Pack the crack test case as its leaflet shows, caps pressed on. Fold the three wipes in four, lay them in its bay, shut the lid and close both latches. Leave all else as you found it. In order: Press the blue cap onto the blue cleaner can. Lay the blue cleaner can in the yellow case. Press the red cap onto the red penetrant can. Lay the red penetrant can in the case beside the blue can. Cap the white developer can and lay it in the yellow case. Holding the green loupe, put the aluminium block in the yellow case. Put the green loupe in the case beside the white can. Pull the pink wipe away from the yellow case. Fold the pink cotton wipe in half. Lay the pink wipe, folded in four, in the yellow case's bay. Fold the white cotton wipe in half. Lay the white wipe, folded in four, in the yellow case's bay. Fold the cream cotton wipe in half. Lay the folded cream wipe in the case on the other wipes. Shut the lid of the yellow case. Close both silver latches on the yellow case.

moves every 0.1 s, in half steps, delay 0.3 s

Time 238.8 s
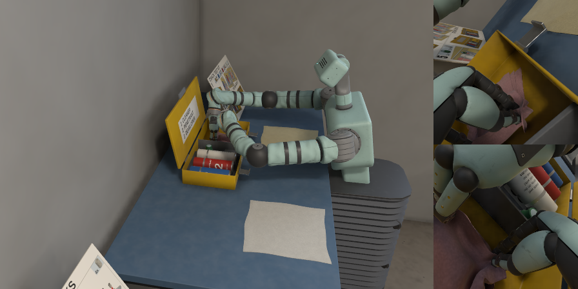C530 R502731669502599511483511402000t512533604i518541605m502539604e570696712 L523731665502599511483511402000t512469605i518458605m505457606e544692570

hold
R502494499 L502496499
R501492497 L501492497
R500486496 L501488497
R502480495 L502482495
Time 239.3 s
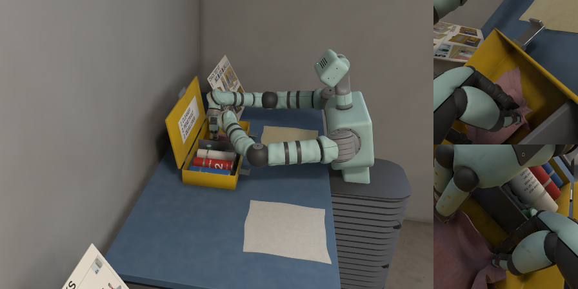C530 R502731668502599510483510402000t512533604i518541605m502539604e570696712 L523731664502599510483510402000t512469605i518458605m505457606e544692571

R501478493 L502478490
R499476489 L501478488
R499478485 L500478487e500488491
R501480484 L501480484e501488488
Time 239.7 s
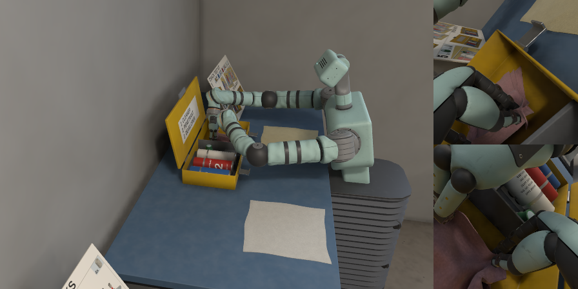C530 R501729668502599510483511402000t512533604i518541605m502539604e569694711 L523729664502599510483510402000t512469605i518458605m505457606e544691569

R501484484 L500484482e502494490
R499486485 L501488484e500498491
R501490488 L501490488
R502492495 L501494493
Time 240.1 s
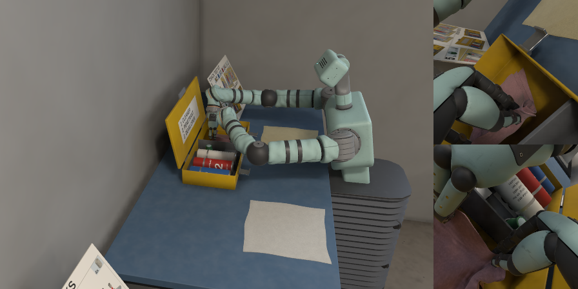C530 R501725664502599510483510402000t512533604i518541605m502539604e568691708 L522725661502599510483510402000t512469605i518458605m505457606e544688567

R502494499
hold
L504496500
hold
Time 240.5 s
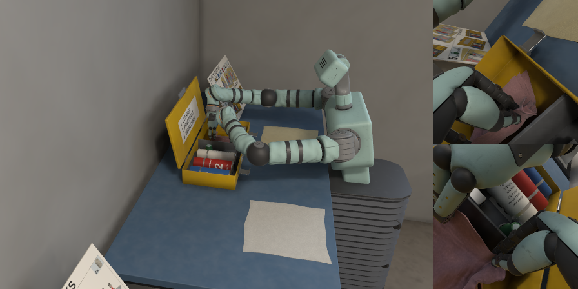C530 R500723662502599510483511402000t512533604i518541605m502539604e568691707 L522724658502599510483510402000t512469605i518458605m505457606e544687565

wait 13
R504494503 L504494503502500499500
R505490506 L503492505
R505484511 L505486511
R506480517502500499500 L508480516
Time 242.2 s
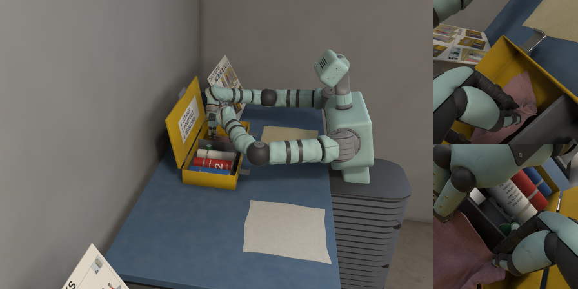C530 R500723662502599510483510402000t512533604i518541605m502539604e568691707 L522723659502599510483511402000t512469605i518458605m505457606e544687565

R509474522 L507472523502500499500
R509468527502498499500 L507468528
R508466530 L509466527503500501500
R510466529502500499500 L509466527
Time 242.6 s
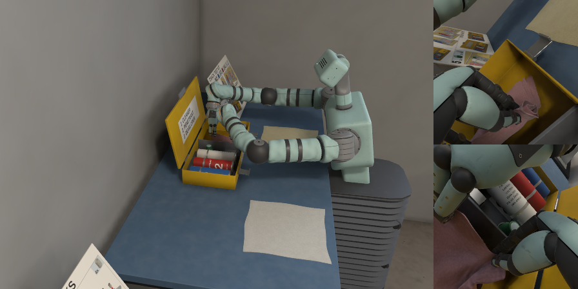C530 R501720666502599511483511402000t512533604i518541605m502539604e568689709 L522720662503599511483511402000t512469605i518458605m505457606e544686568

R510466529 L508466530
R510466529500500500500 L508466530
R511466530498500501500 L510466529
R511466530496500502500 L510468529498498501500
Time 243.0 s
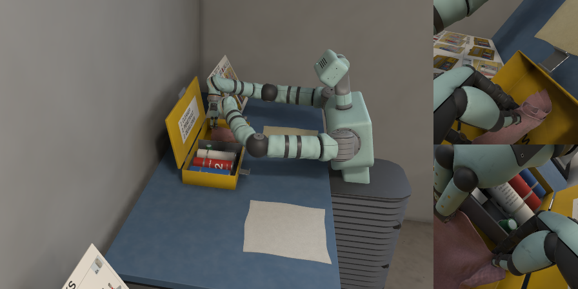C530 R502713673503599512483513402000t512533604i518541605m502539604e569685713 L523713669503599512483512402000t512469605i518458605m505457606e543682574

R508468530496500500500 L508468530494500501500
R508468530496500500500 L508468530494500501500
R509470531494500501500 L509470531496500502500
R510472533 L509472531496500502500
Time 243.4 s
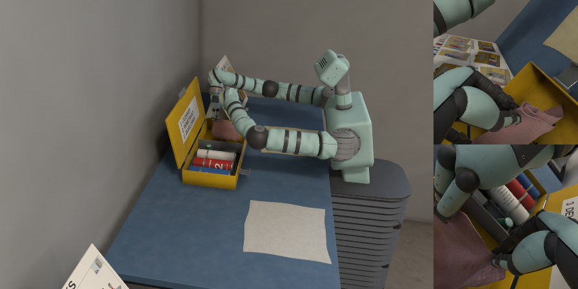C530 R504706679502600510483510402000t512533604i518541605m502539604e571682717 L525706675503599510483510402000t512469605i518458605m505457606e544677582

R508476534496500502500 L508474534496500502500
R508480534496500502500 L508478534496500502500
R511486535 L511484535
R511492535 L510490533
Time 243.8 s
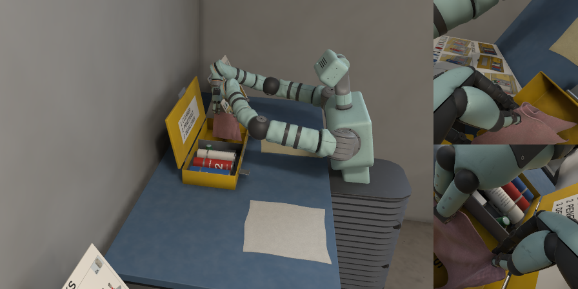C530 R505701687501600506483506402000t512533604i518541605m502539604e573680721 L526700683502600506482506402000t512469605i518458605m505457606e547672592

R508494530 L508494530
R507498523 L506498521
R507498514 L506498513
R505496506 L505498506
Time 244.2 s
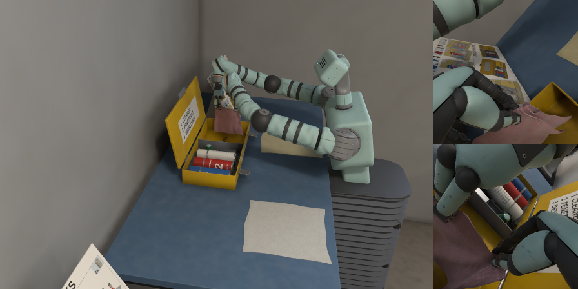C530 R506699695501600505483505402000t512533604i518541605m502539604e575679725 L528699691502600505482505402000t512469605i518458605m505457606e550670601

R503496501
hold
L503496496
hold
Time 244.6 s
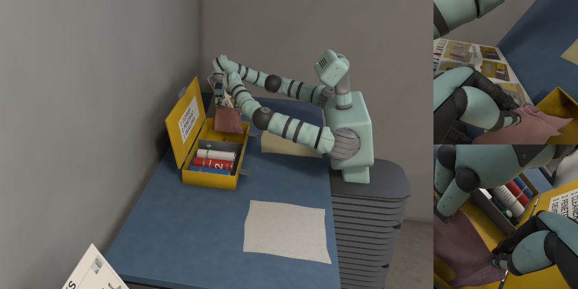C530 R507699697501600505483505402000t512533604i518541605m502539604e575679726 L528699693502600505482505402000t512469605i518458605m505457606e551670603

hold
hold
hold
hold
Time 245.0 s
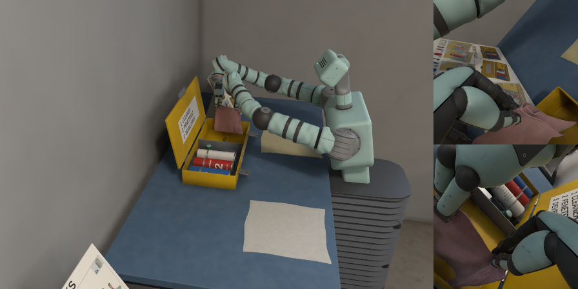C530 R507699697501600505483505402000t512533604i518541605m502539604e575679726 L528699693501600505483505402000t512469605i518458605m505457606e551670603

R503498496502500499500 L503500496503498501500
R504502496504500498500 L503502496504498500500
R503508492506500499500 L501508493506500499500
R500512491509500500500 L502514490510500497500e490516480
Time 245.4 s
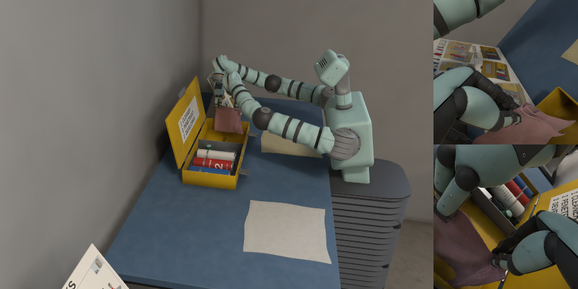C530 R507699697501600505483506402000t512533604i518541605m502539604e575679726 L528699693501600506483506402000t512469605i518458605m505457606e551671603

R501516488513500498500 L500518487513500498500
R501520484514500497500 L498522483513500498500
R500522478513500498500 L498524479513500498500
R498522474511500499500 L498522474511500499500
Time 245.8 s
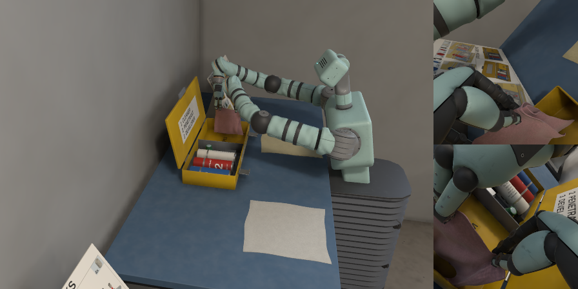C530 R507703696502599512483512402000t512533604i518541605m502539604e575680724 L528703692502599513483513402000t512469605i518458605m505457606e548674598

R498522474508502498500 L497522472508500498500
R500522473506500499500 L497522472507500496500
R500520473506500499500 L500522473505500497500
R498520474 L498522474t505466482
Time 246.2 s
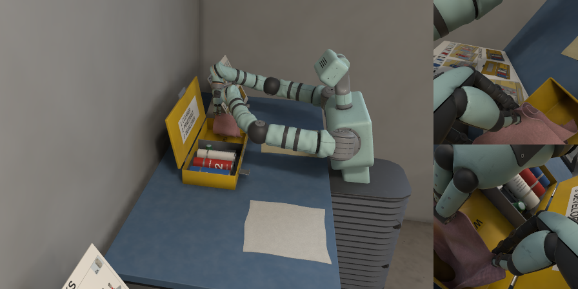C530 R506708692504598520483521404000t512533604i518541605m502539604e573682721 L527708688503598521484521404000t512469605i518458605m505457606e545680589

R498520474 L498520474
R498522474 L498520474
R500522473498500501500 L498522474
R500520473 L497522472498500501500
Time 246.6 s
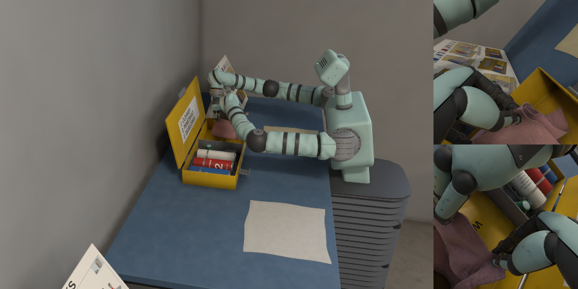C530 R505714686505597523483523404000t512533604i518541605m502539604e571684718 L526714682504597523484523404000t512469605i518458605m505457606e544685583

R498520474498500501500e495508485 L498520474
R499522476496500502500 L498520474496500500500
R499520476496500502500 L499522476
R499520476496500502500 L499520476496500500500
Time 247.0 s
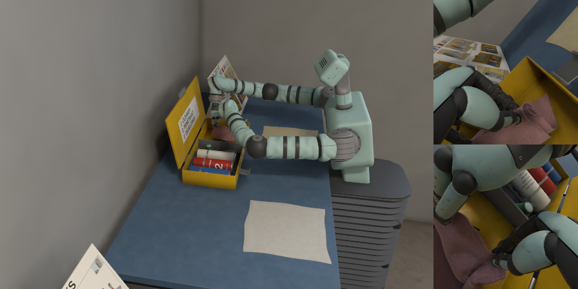C530 R504719680505597522483522404000t512533604i518541605m502539604e571687716 L525719677504597522484523404000t512469605i518458605m505457606e544689578

R499520476494500501500 L498520474494500501500
R498520474492500502500 L498522474492500502500
R499520476493500504500 L498522474492500502500
R499520476492500502500 L499520476492500502500
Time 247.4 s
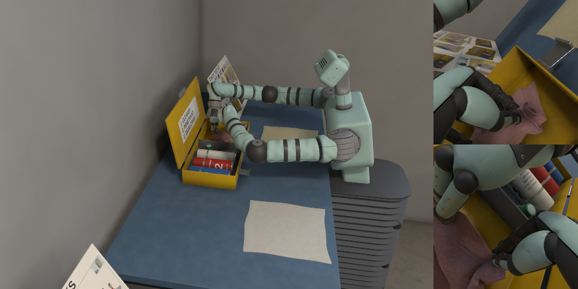C530 R503725675504598518483519403000t512533604i518541605m502539604e570690714 L524724671504598519484519403000t512469605i518458605m505457606e544691574

R501518479492500502500 L499516480494500501500
R502512486495500503500 L499512485494500501500
R502508490496500502500 L502508490
R502504495496500500500 L502502495496500502500
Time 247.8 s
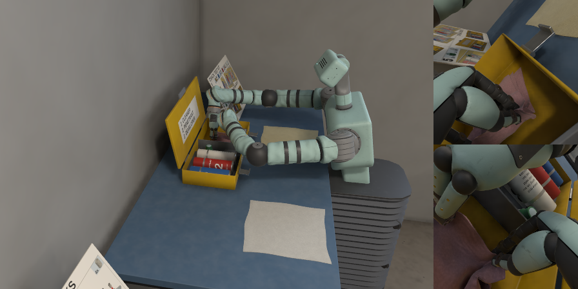C530 R502730670503599513483513402000t512533604i518541605m502539604e570694712 L523730666502599513484514402000t512469605i518458605m505457606e544692571

R503500496 L503500496
hold
hold
hold
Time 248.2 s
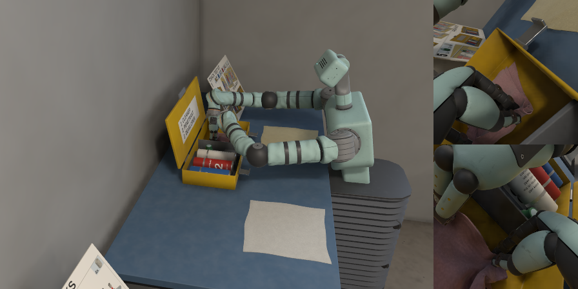C530 R502731668502599510483510402000t512533604i518541605m502539604e570696711 L523731665502599511484511402000t512469605i518458605m505457606e544692570

hold
R503496501
R501496502 L501498502
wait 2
R504496500
hold
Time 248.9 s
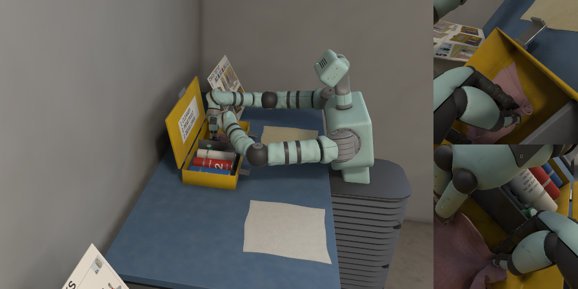C530 R502731669502599510483510402000t512533604i518541605m502539604e570696711 L523731665502599511484511402000t512469605i518458605m505457606e544692571

hold
hold
hold
Rt504527486i497481490m502494496 Lt504470485i498517491m500510493
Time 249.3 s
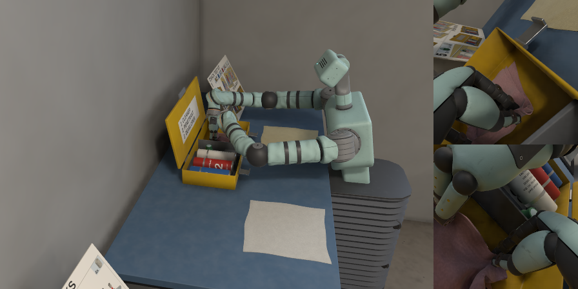C530 R502731669502599510483510402000t512533604i518541605m502539604e570696711 L523731665502599511484511402000t512469605i518458605m505457606e544692571

Rt502511495i499496497m501504499 Lt502486494i499503497m499499497
Rt501494500i500512501m500514501 Lt501504499i500489500m499490499
Rt500488500i500515500m499517501 Lt501510500i500485501m500489500
Rt501485501i499516499m500516501 Lt501513500i500485500m500486500
Rt500489501i500510500m500508501 Lt500510500i500490500m500492500
Rt500496500i500503500 Lt500504500i500497500
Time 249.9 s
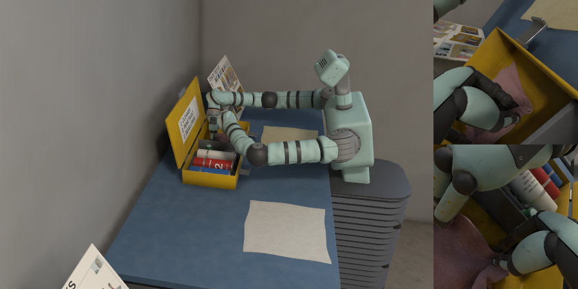C530 R502731669502599510483510402001t513533604i518546605m503547604e570696711 L523731665502599511484511402004t512469604i518453605m503452605e544692571

Rm500499500
Lt500499500i500501500
Lt500499500
hold
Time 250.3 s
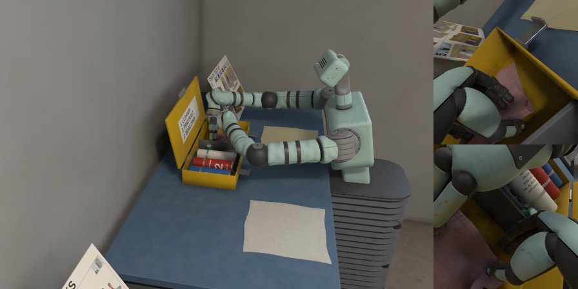C530 R502731669502599510483510402024t513521604i518558605m503558605e570696711 L523731665502599511484511402025t513480604i518442606m503442605e544692571

hold
R502494499 L504492498
R502490499 L504488498e499492503
R504482498 L501482497e499488503
R504474498 L501474497
R504468498 L504468496
R504464498502500499500 L504464494
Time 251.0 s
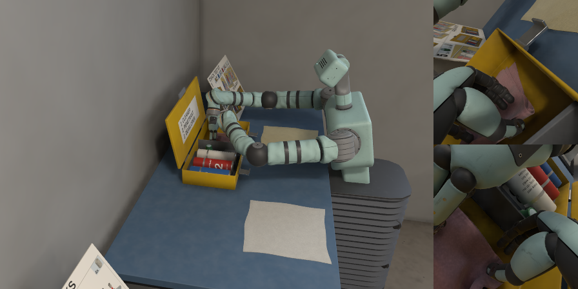C530 R501730669502599510483510402024t513521604i518557605m503557605e570695711 L523730665502599511484511402024t513479604i518442605m503442605e544690570

R504458496 L503458492
R506456495 L505456491
R505458497 L505458491
R505462497 L505462491
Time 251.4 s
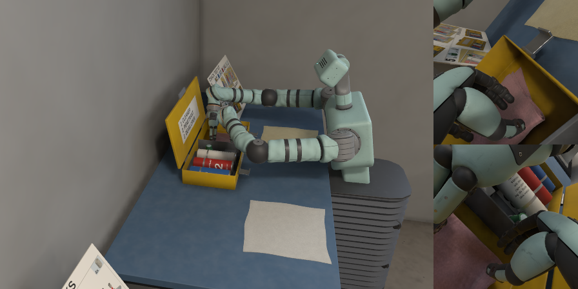C530 R502723668503599511483511402024t513521604i518557605m503557605e569690711 L523723664502599511484511402024t513479604i518442605m503442605e544686569

R505470497 L505470493
R504482498 L504480496
R504490498
L502496499
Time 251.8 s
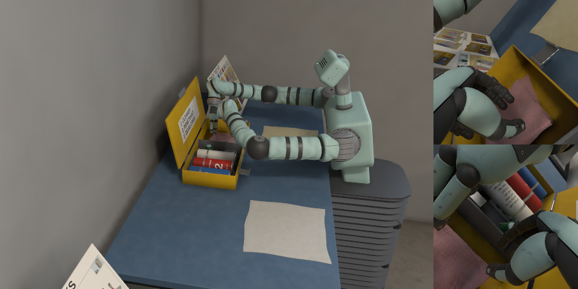C530 R502715667503599511483511402024t513521604i518557605m503557605e568686710 L523715662502599511484511402024t513479604i518442605m503442605e544682568

hold
hold
R505494502499502503500t500497500i500503500m500503500 L503494496500498500500t500503500i500497500m500497500
R508490503499506503500t500494500i500506500m500506500 L505490491498494501500t500506500i500494500m500494500
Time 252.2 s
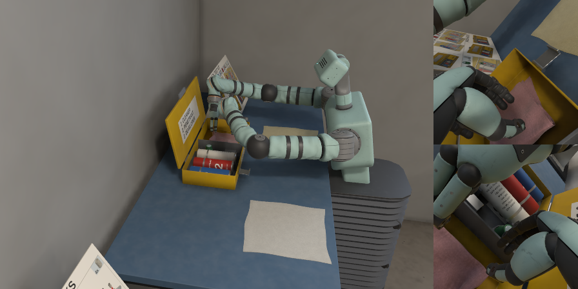C530 R502714667503599511483511402024t513521604i518557605m503557605e568686710 L523714662502599511484511402024t513479604i518442605m503442605e544681568

R512486505496512502500 L505486484496488500500m500495500
R514480506494518501500 L505482478496484500500
R516474510495524503500 L507476470494478501500
R520470513493528504500 L508472462493472499500
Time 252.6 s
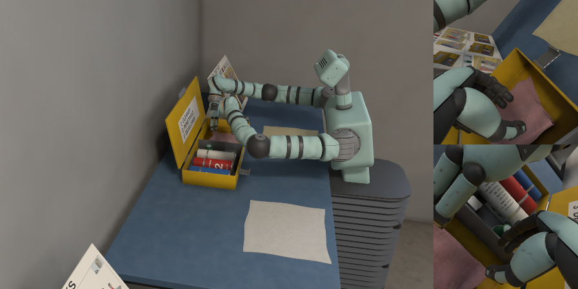C530 R503712668502600509478509403033t513517604i518562605m503562605e570686714 L523712660501600509489509401033t513483604i518437605m503437605e544679565

R524470513493532504500 L507474461493468499500
R525474510493532504500 L507476461493468499500e514454469
R525478510494530501500 L505480460493470499500e514458471
R527482509494532501500 L505484460495470498500
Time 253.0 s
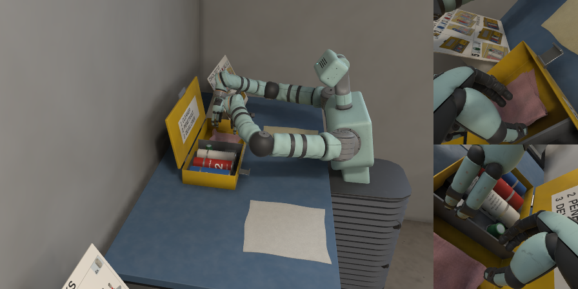C530 R507707670500600504458504409035t513515604i518563605m503563605e574686723 L524708652500600505509505401036t513485604i518436605m503436605e546672557

R527488509496532502500 L504490458497468499500
R527492509498532501500 L504490458497468499500
R529494508497532499500 L504494458497468499500
R530494507499532498500 L504496458498468501500
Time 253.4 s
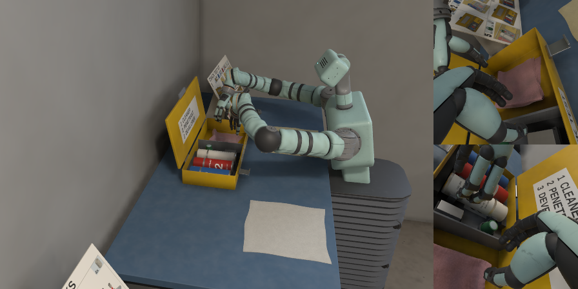C530 R512703672499600501437500422035t513515604i518563605m503563605e580686732 L525705643500600501533501406036t513485604i518436605m503436605e549663549

R530496507500532500500 L503496461500468500500
R530498507500532500500 L503496461500468500500
R528498506500532500500 L503498461500468500500
R528498506500532500500 L502498463500468500500
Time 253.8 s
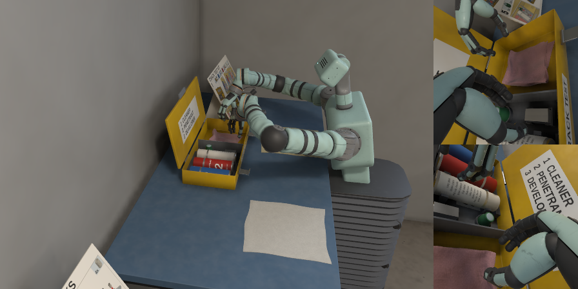C530 R518703674499600500419499441035t513515604i518563605m503563605e585683739 L525704634500600501555501417036t513485604i518436605m503436605e554659542

R527500505499532498500 L502498468498468501500
R525500501499532498500 L505498473497468499500
R524500499500534500500 L505500478499468498500
R525502497500534500500 L502502481500468500500
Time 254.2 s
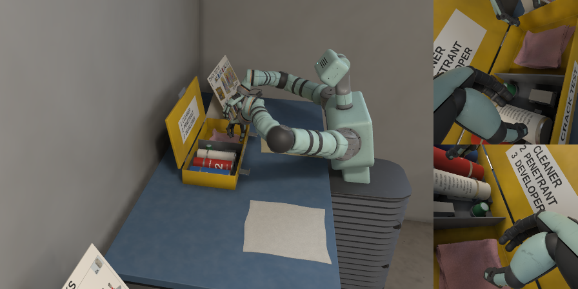C530 R524703675499600500407499462035t513515604i518563605m503563605e589679742 L525704626499600501574501433036t513485604i518436605m503436605e557656537

R524504495500532500500 L502502486500468500500
R522504496500532500500 L501502488500468500500
R521504494499532498500 L501502488498470501500
R521504494499532498500 L504502489498470501500
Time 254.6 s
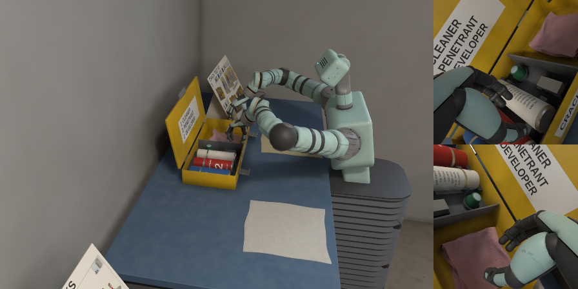C530 R529705675499600500401499487035t513515604i518563605m503563605e589675742 L525705622500600501588500453036t513485604i518436605m503436605e558654537

R520504495502528499500 L503500492500474500500
R515502495502522499500 L501500493500480500500
R512502496500514500500 L502500495498486501500
R507500496500508500500 L504498498498490501500
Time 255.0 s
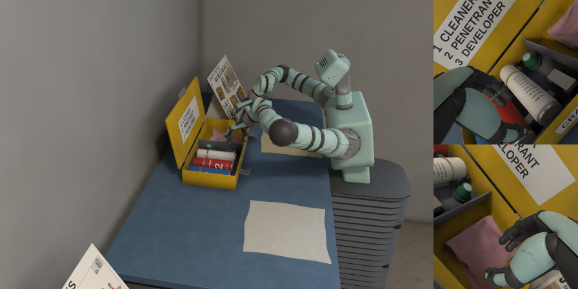C530 R533706674499600500401499511035t513515604i518563605m503563605e587670740 L525706619500600501597500474036t513485604i518436605m503436605e558651539

hold
L502498499
hold
hold
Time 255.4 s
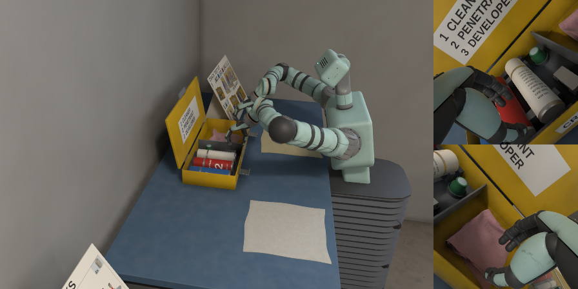C530 R534707673499600500402499518035t513515604i518563605m503563605e586668738 L525707619500600500598500482036t513485604i518436605m503436605e558650541

R503496501
B498504500
B495510500
B491518500
B488525500
